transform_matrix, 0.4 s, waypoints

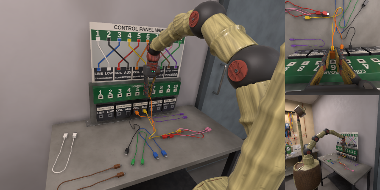R 773 44 217, 4 0 -100, -12 99 0, 18. Base. Camera -116 371 612, 87 -28 -40, -27 -96 8
matrix: -0.991 -0.124 0.044 0.773 -0.124 0.992 0.002 0.044 -0.044 -0.004 -0.999 0.217; gripper: 0.018
base: 0.000 0.000 0.000

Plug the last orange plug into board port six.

matrix: -0.992 -0.124 0.011 0.775 -0.124 0.992 0.002 0.043 -0.011 0.000 -1.000 0.217; gripper: 0.001
